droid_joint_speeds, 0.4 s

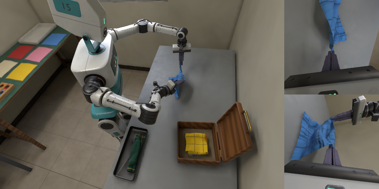R joints 84 30 -124 106 -30 -42 49, 562 19 137, 73 61 -29, 40 -5 91, 2. L joints 84 30 -87 61 88 -86 -64, 590 225 121, -1 -5 -100, -100 10 1, 2. Torso joints 401. Base. Camera 380 -800 1052, -9 63 -77, 99 -3 -15

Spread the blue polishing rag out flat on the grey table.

[-0.17, -0.06, 0.06, -0.33, -0.22, 0.16, 0.16, 1.00, -0.10, -0.11, -0.01, -0.22, -0.09, 0.20, -0.11, 1.00, 0.000, 0.000, 0.000, 0.000]
